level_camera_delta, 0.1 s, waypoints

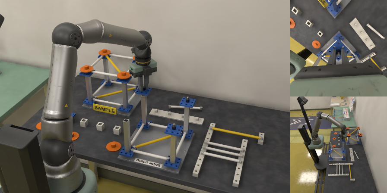R -23 799 1329, 0 100 -1, 86 1 51, 15. Base. Camera 1032, -1 54 84, 100 2 0

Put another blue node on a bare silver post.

R499518500499501500485 B500500500
